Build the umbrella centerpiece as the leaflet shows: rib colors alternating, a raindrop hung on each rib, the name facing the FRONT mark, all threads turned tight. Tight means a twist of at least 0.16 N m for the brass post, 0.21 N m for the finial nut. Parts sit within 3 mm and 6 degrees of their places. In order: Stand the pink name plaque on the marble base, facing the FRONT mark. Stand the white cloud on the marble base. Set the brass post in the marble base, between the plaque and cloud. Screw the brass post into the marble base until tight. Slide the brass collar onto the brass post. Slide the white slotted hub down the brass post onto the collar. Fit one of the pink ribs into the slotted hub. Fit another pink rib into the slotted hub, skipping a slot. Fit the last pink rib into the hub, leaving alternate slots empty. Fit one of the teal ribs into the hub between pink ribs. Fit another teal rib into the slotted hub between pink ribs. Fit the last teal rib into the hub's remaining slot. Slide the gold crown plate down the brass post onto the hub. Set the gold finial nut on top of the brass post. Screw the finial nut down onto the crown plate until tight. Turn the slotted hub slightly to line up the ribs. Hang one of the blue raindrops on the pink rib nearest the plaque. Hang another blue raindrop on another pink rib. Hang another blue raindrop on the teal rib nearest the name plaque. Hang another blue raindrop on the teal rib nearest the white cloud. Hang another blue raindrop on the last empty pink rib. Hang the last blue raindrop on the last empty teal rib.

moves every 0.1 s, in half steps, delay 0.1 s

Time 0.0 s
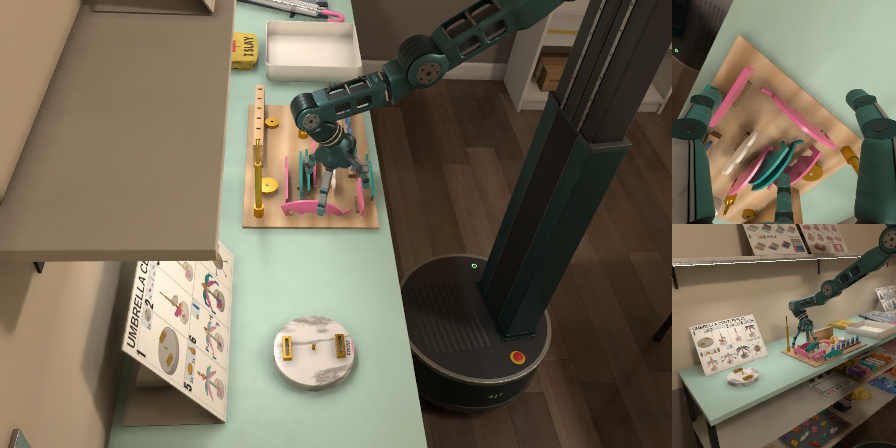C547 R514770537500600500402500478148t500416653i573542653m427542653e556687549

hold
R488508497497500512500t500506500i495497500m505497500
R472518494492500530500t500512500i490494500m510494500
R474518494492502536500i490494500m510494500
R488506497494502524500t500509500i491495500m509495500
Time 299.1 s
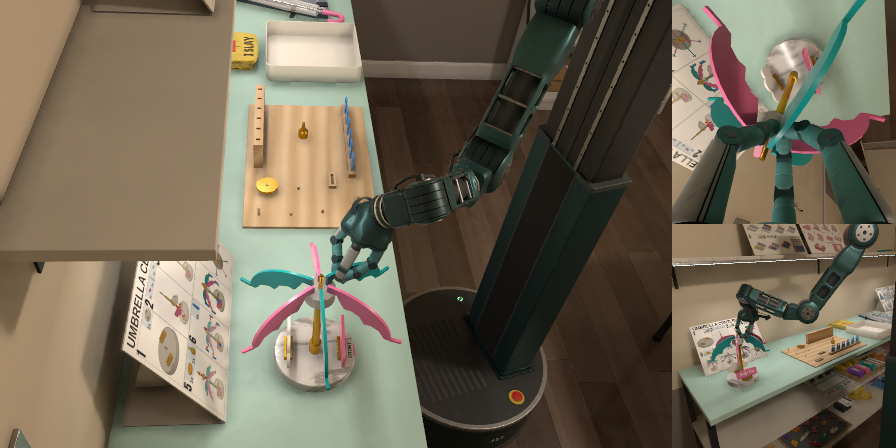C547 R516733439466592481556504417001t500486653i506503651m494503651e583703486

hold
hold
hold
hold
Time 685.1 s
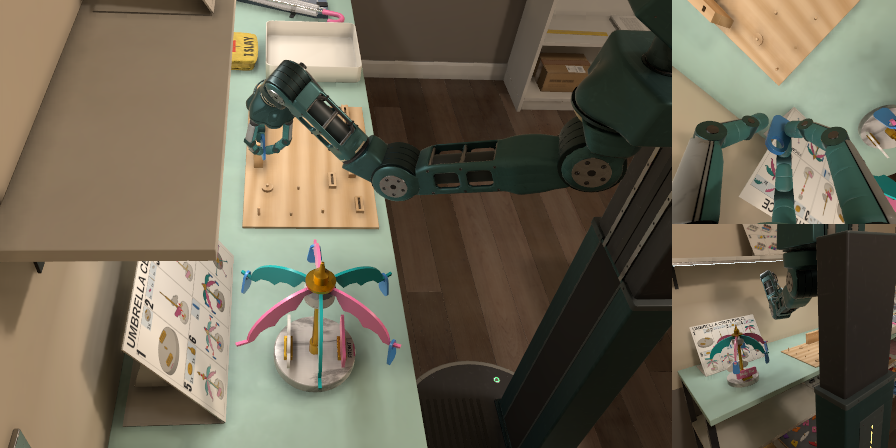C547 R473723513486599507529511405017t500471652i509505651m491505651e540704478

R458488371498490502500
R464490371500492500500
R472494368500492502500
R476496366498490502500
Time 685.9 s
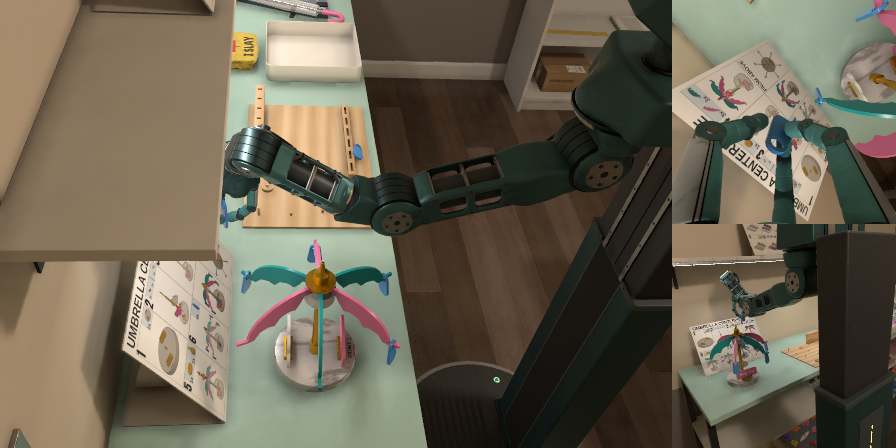C547 R461721459483598505541511409017t500471652i509505651m491505651e536696447

R506522367498490502500
R510528369496490502500
R514538372496490500500
R519550380496490500500
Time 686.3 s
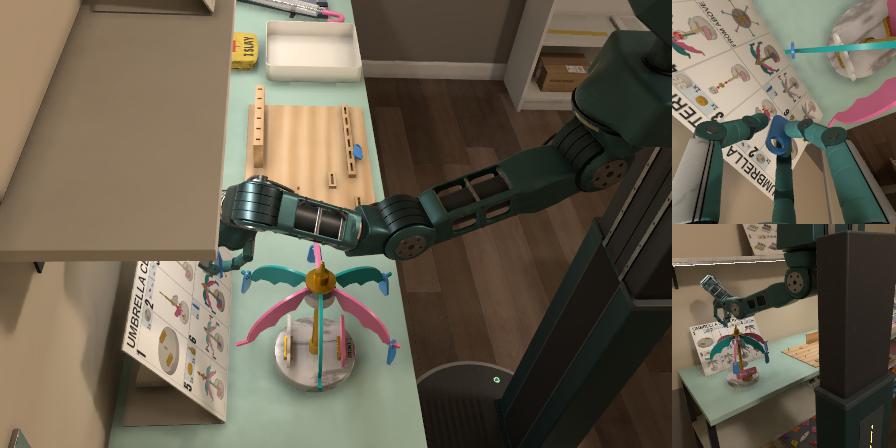C547 R461725431481598502547511412017t500471652i509505651m491505651e539695433

R522570394496490500500
R522590412
R515600446
R508598481502500500500
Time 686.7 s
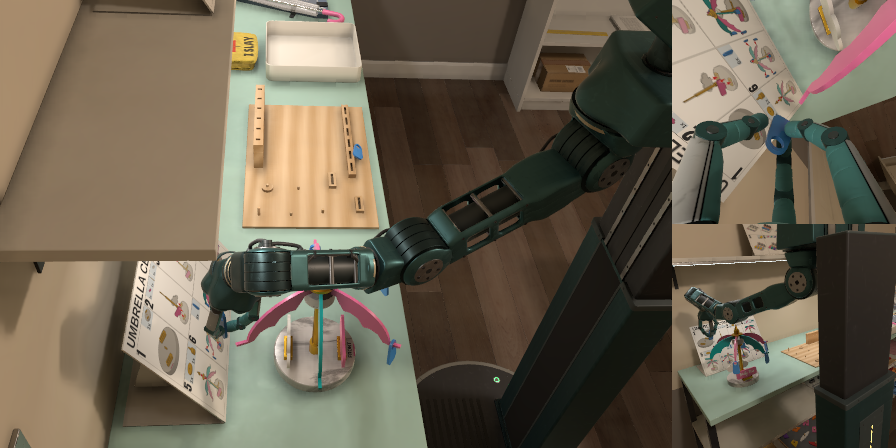C547 R465738409481598499552509415017t500471652i509505651m491505651e543698423

R503576506
R501548512502502502500
R501522510
hold
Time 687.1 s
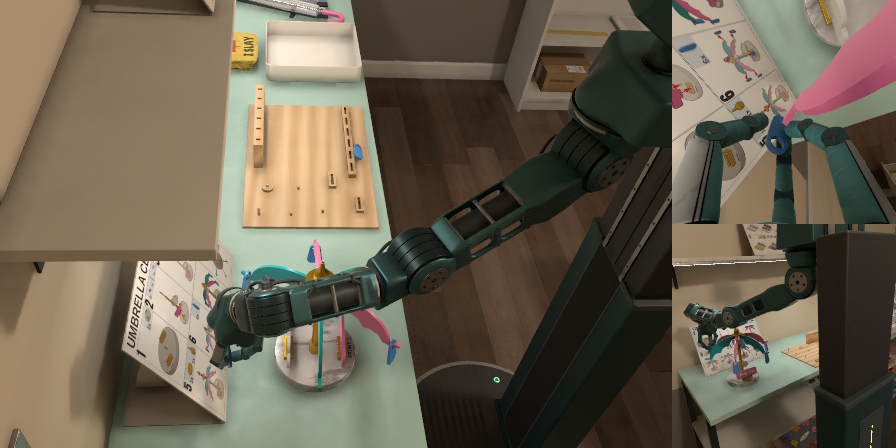C547 R467754407481598501552511415016t500471652i509505651m491505651e546701422

R500500500
hold
hold
R505502506502500498500
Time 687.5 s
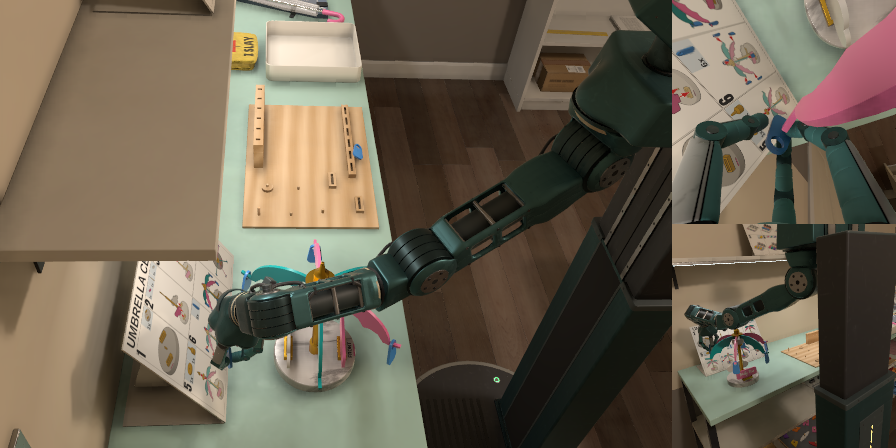C547 R467755408481598501551511415016t500471652i509505651m491505651e546702422

R511504509
R515506511
R515504509
R515504511
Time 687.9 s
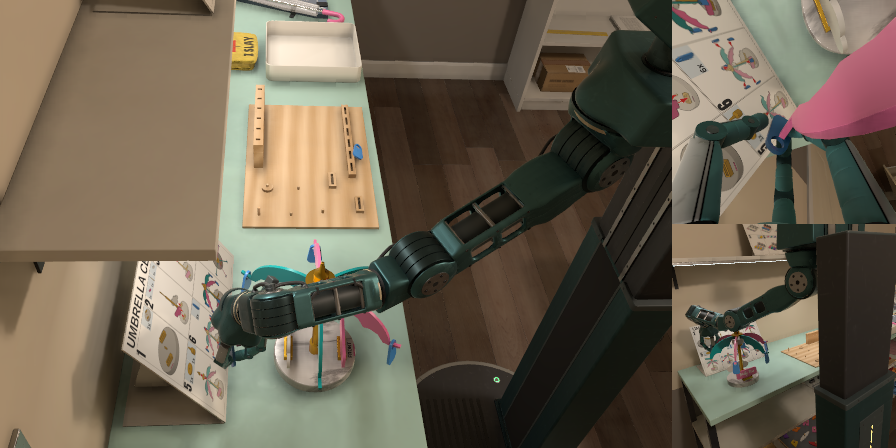C547 R468756409481598502551511415016t500471652i509505651m491505651e547705423

R515504511
R517506510
R517504508
R511506505
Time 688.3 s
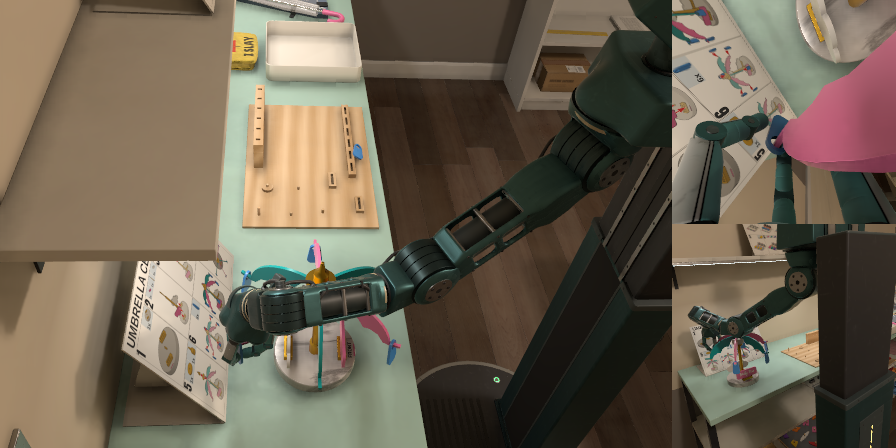C547 R471757411481598502551511415016t500471652i509505651m491505651e550712424

R504508502
hold
hold
hold
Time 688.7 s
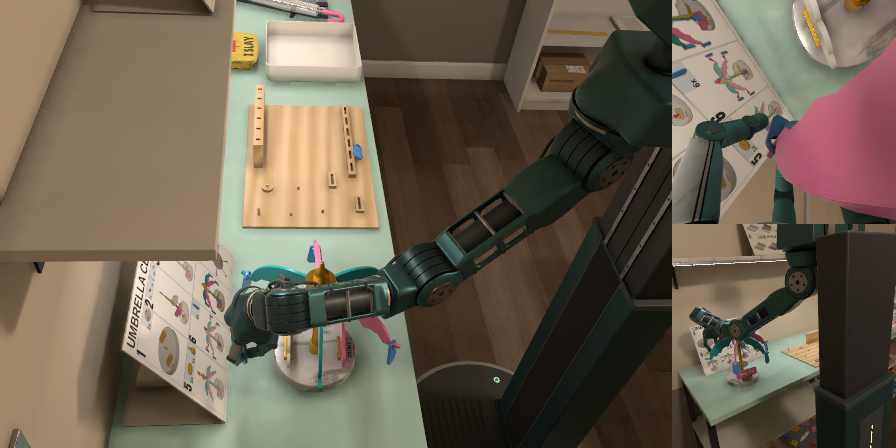C547 R473758412482598502551511415016t500471652i509505651m491505651e551714425

Ri503501500m497501500
hold
hold
Ri503501500m497501500
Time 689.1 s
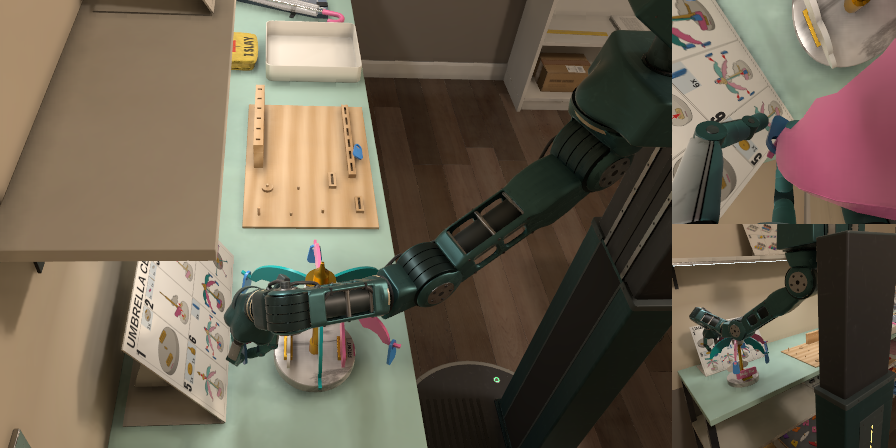C547 R473758412482598502551511415019t500471652i510506651m489506651e551714425

hold
Ri503501500m497501500
Ri503501500m497501500
Ri503502500
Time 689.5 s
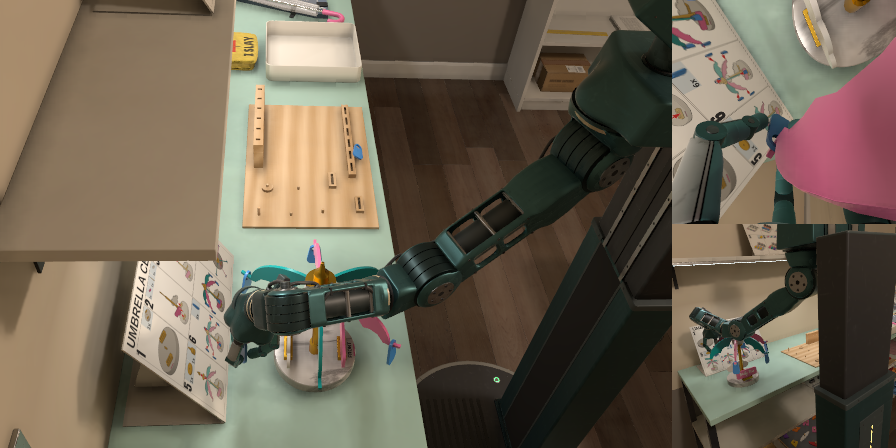C547 R473758412482598502551511415023t500471652i513508651m487508651e551714425

Ri503502500m497502500
Ri504502501m497502500
Ri504502501m497502500
Ri504502501m496502501
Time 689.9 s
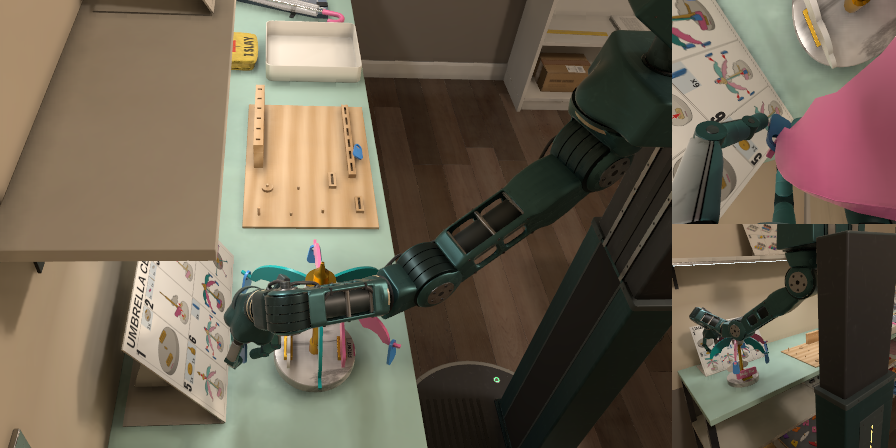C547 R473758412482598502551511415029t500471653i517510651m483510651e551714425

R500498500t500501500i508504501m492505501
R502490502t500501500i507504501
R502476502t500501500
R504458504t500499500
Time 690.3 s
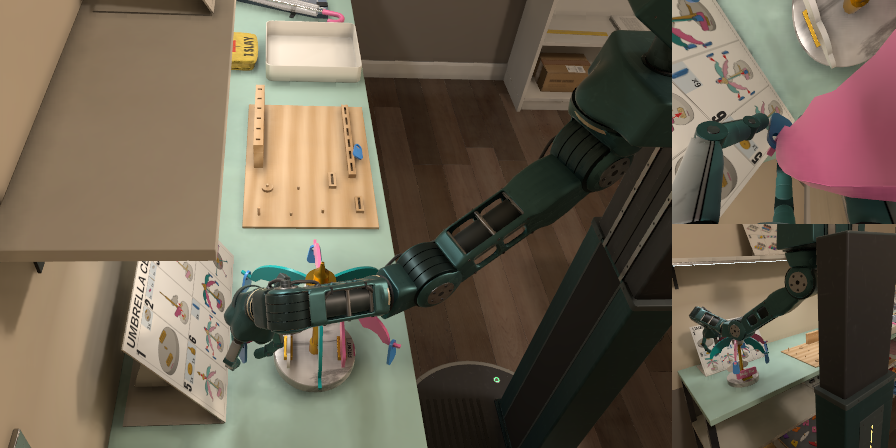C547 R473757412481598502551511415039t500471652i524514652m476514652e551714425

R507444505t500499500
R507450505
R506464503
hold
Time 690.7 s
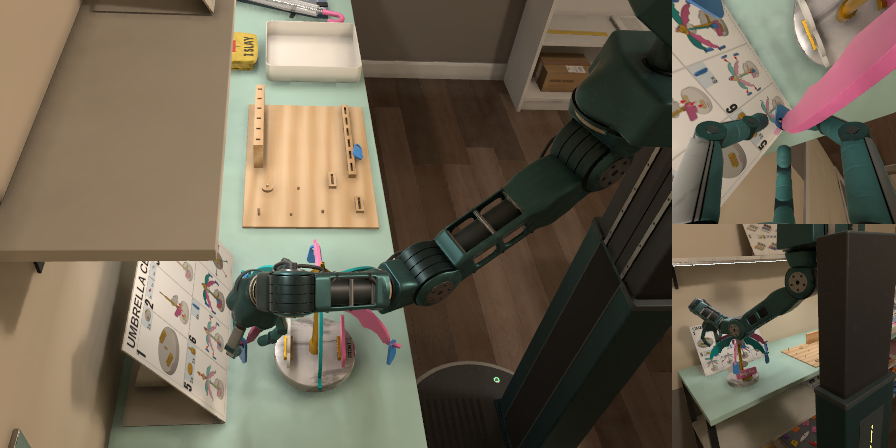C547 R474747413481598502551511415041t500471652i525515652m475514652e550713425

R500494500
hold
hold
hold
Rt500492503i507504503m493504503
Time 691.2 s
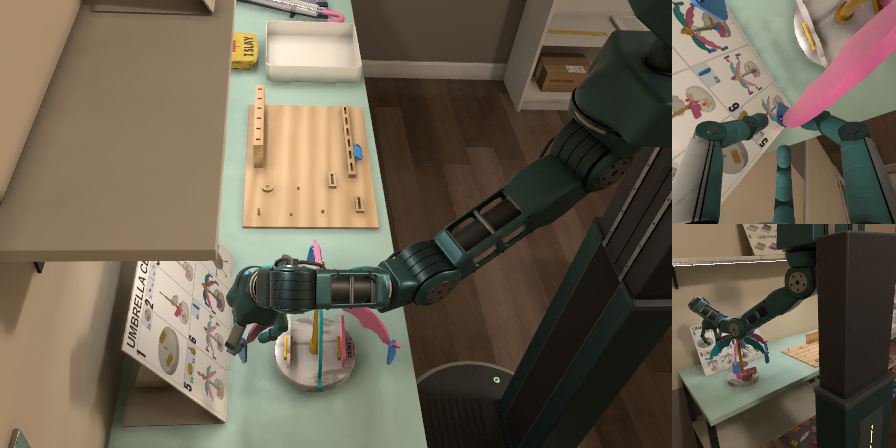C547 R474746413482598502551511415041t500471652i525515652m475515652e550712425

Rt500475505i522513505m478513505
Rt500461503i538522503m463521503
Rt500458498i540523498m460523498
Rt500470496i529517495m471517495
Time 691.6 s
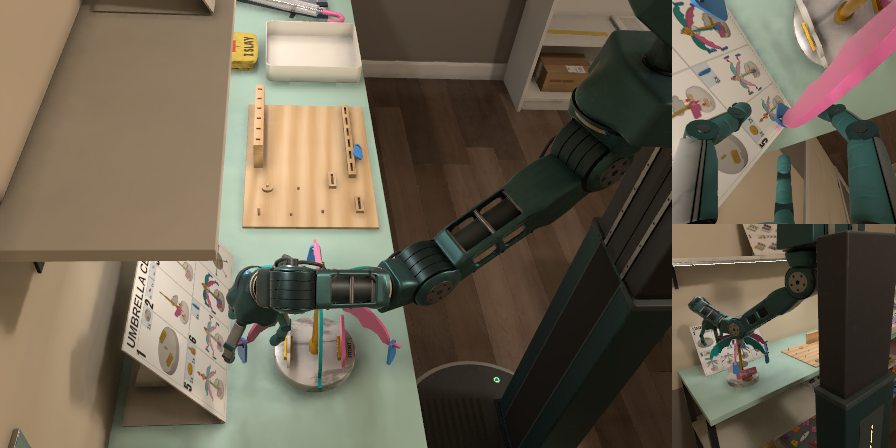C547 R474746413482598502551511415101t500441657i551530658m449529657e550712425

Rt500481496
Rt500490498
hold
hold
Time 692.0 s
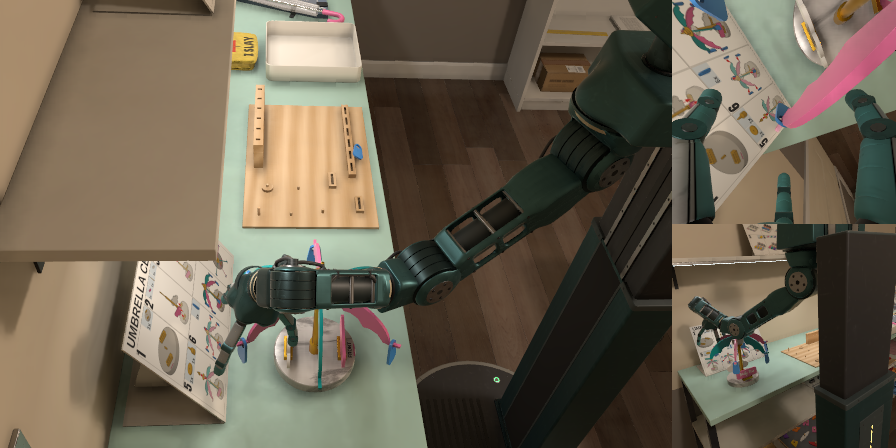C547 R474746413482598502551511415148t500415653i572542653m428542653e550712425

R497486494495498509500t500507500i498499500m502499500
R495468486490496519500t500513500i493496500m507496500
R492438481481494536500t500513500i490494500m510494500
R494408480474492547500t500509499i491495499m510494499
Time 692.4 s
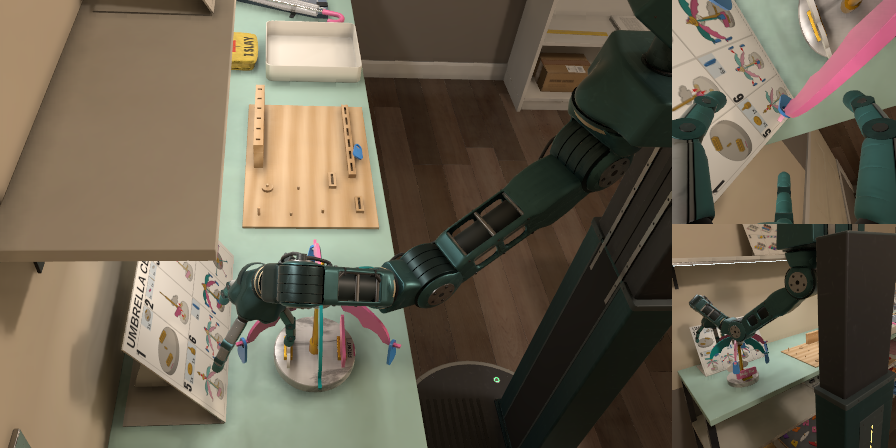C547 R473742411473596497552512415139t500423653i568539653m432539653e551714425

R495384486469494553500t500506499i491495499m510494499
R496374500465498555500t500505500i491495500m510494500
R498376526459508554500t500505500i490494500m511494500
R503386552450516551500t500506500i489494500m512493500
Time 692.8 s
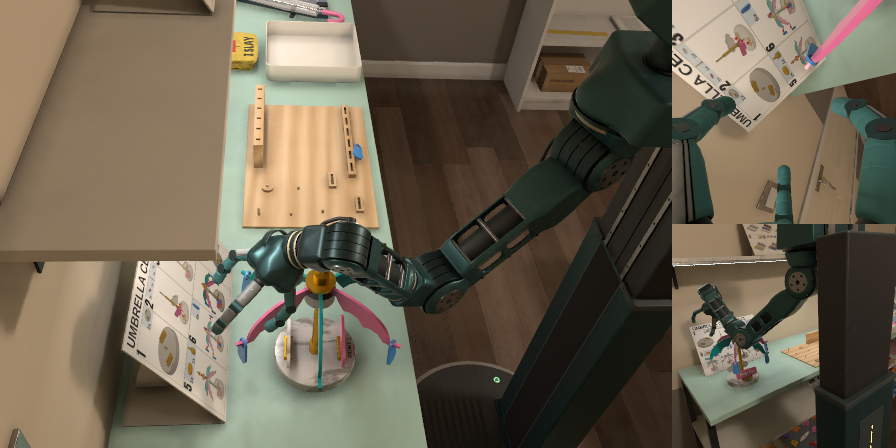C547 R472718409440576476550512414115t500432653i557533652m445532652e556722428

R504416586440528546500t500507500i490494500m511494500
R502446614429534539500t500508500i490494500m511494500
R498470631425538533500t500508500i490494500m511494497
R494480635424538527500t500509500i490494496m511494493
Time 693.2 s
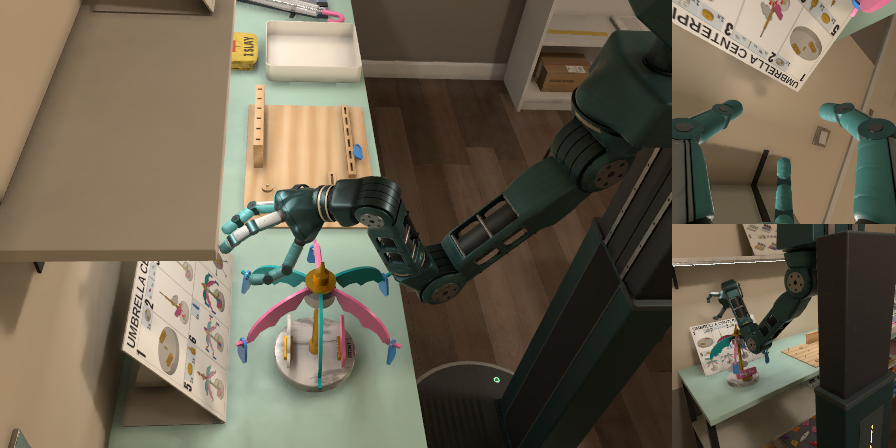C547 R471701427415540465531484406090t500440653i545526653m458524652e559730439

R492488633424538525500t500509500i490494492m510494489
R490488633424538523500t500509500i490494487m511494487
R494486631426536523500t500512496i490494488
R498482631426536525500t500512492i496498494m503498495
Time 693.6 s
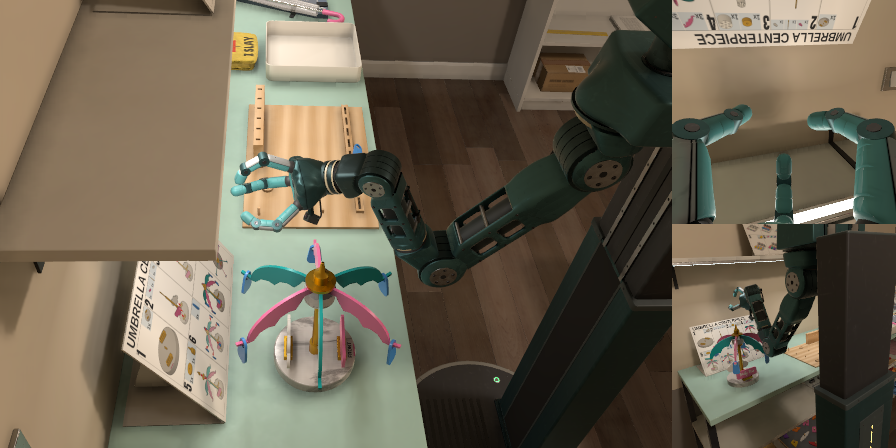C547 R469697455403507477514440421061t500451652i531518643m472516640e564737454

R500476631428534525500t500512488i497498496m502499498
R502470628430532526500t500512488i497499498
R506462626432530528500t500508495i499500499m502499499
R510460626432530528500t500501502i496498497m505497498
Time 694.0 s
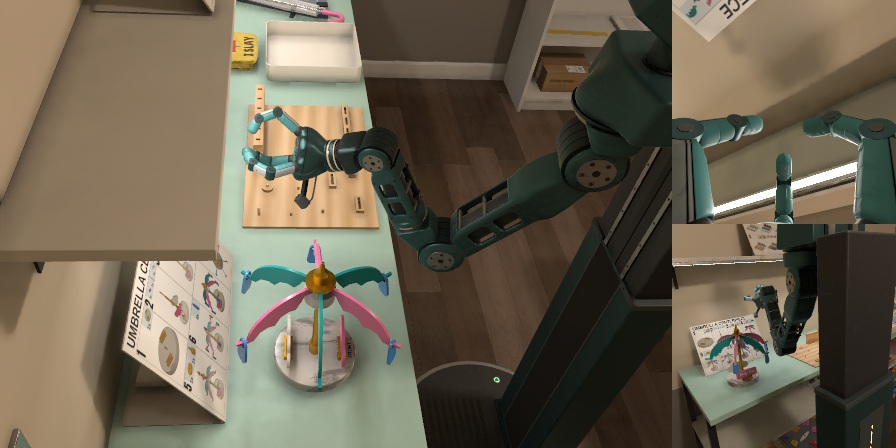C547 R470691482401483502514411457045t500468639i526515637m474515636e567738465

R515460625430528530500t500497501i499499499m500500501
R521462625430528530500t500500496m499501501
R529466624429526533500t500503495i501500501
R537470623427526533500t500501498i498499500m501499499
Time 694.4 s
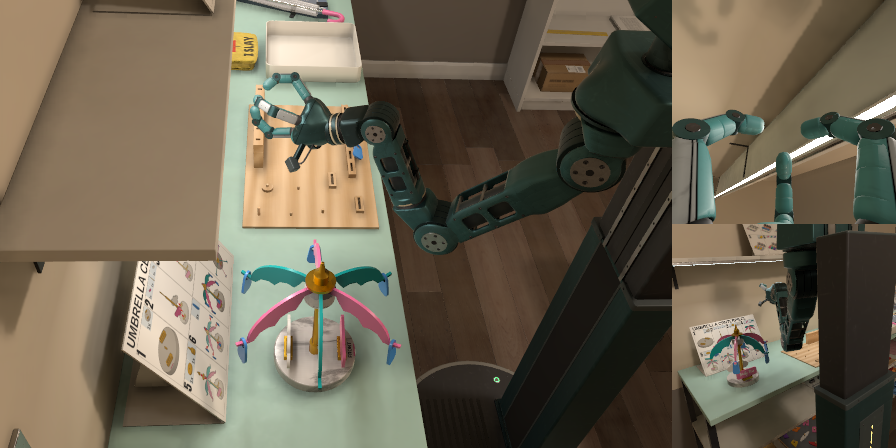C547 R473682508410472533529404499043t500468638i525514636m475514637e566736475

R545480622425524533500t500501499i500500501m499500500
R549486622423524533500t500501499
R557496619421522535500t500502499
R563502617421522535500
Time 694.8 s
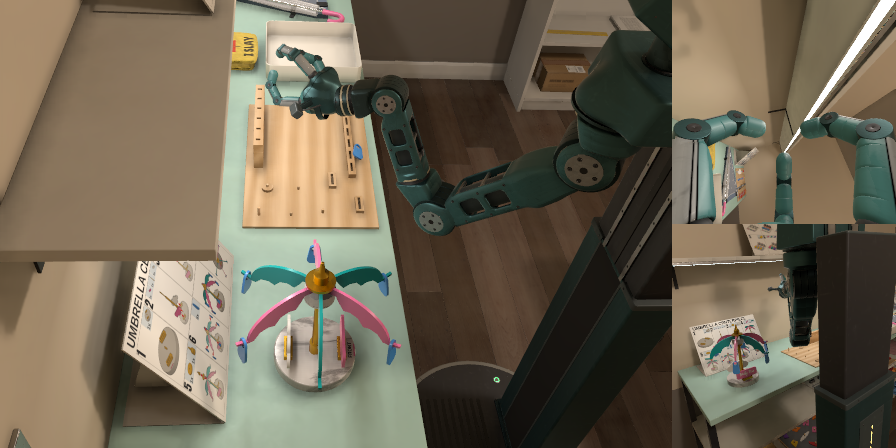C547 R483679534424478561554425539042t500470636i525514637m475514636e567734486

R569512612421522533500
R574520608421522531500
R578530603421520531500
R582538601423520531500
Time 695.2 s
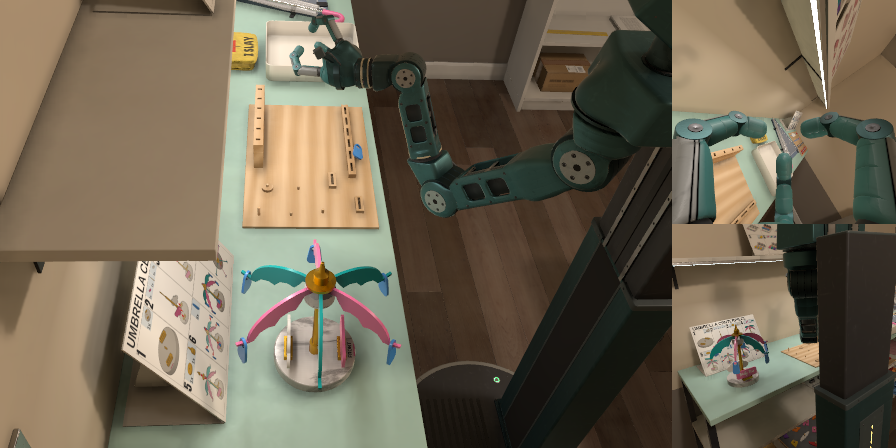C547 R498682558438502578574470560041t500471636i525514637m475515636e572731497

R583548595422520529500
R584556589420522527500
R584568579420520523500
R581578571422520521500
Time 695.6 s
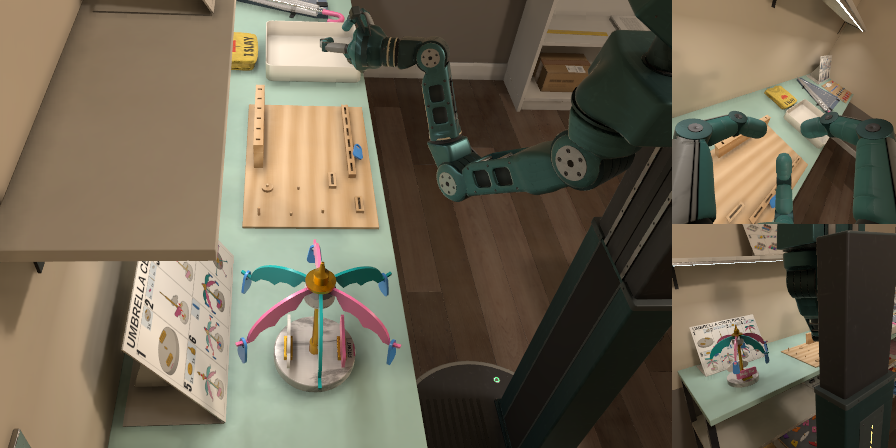C547 R515694577445534576584519551041t500471636i525514637m475515636e582730507

R576590563423520519500
R568598558423520517500
R559608549425518513500
R552616539428518509500
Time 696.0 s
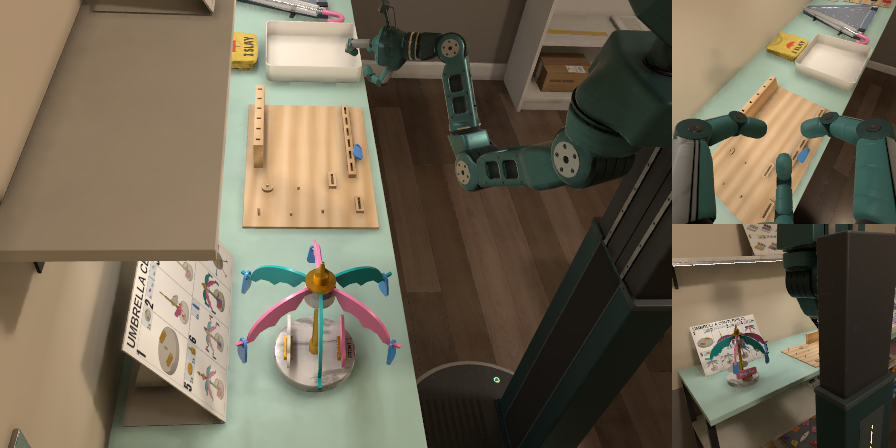C547 R530713589448565556584550520041t500471636i525514637m475515636e592729514

R541624530432516502500
R530626525434512498500
R520618520435508492500
R511608513439506490500
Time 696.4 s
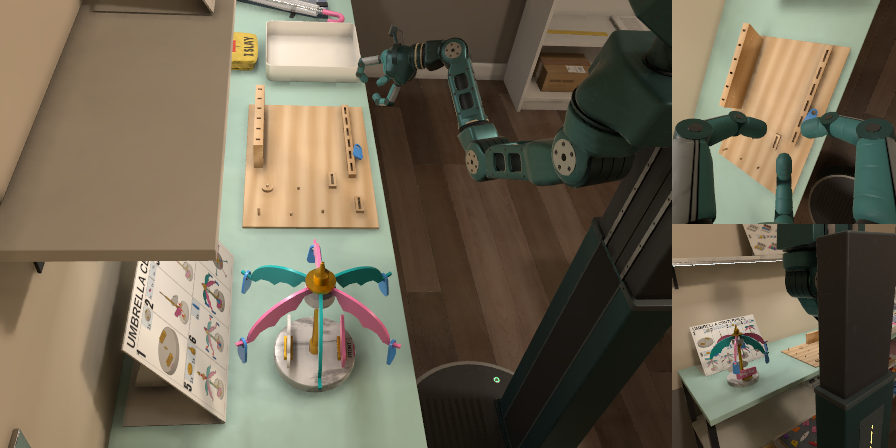C547 R538739594451584523584553486041t500471636i525514637m475515636e598726519

R505578508453504488500
R502546502467502491500
R500518500483500493500
hold
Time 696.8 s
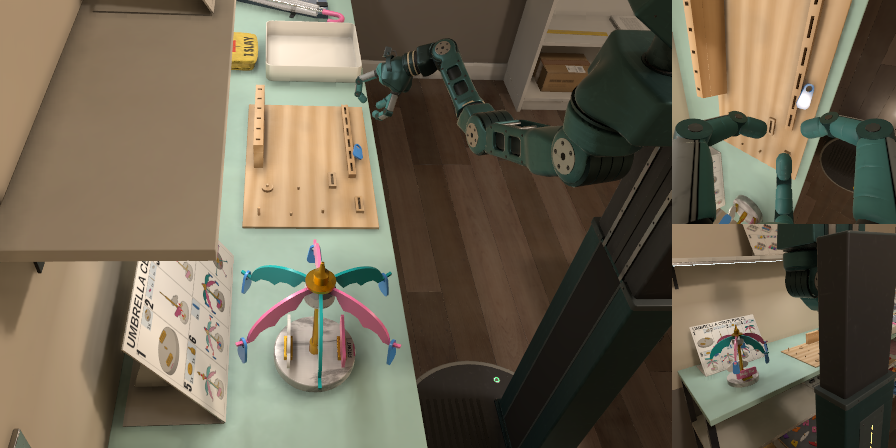C547 R539753595457590497586540469041t500471636i525514637m475515636e597715527

R500500498
hold
hold
hold
Re500508498
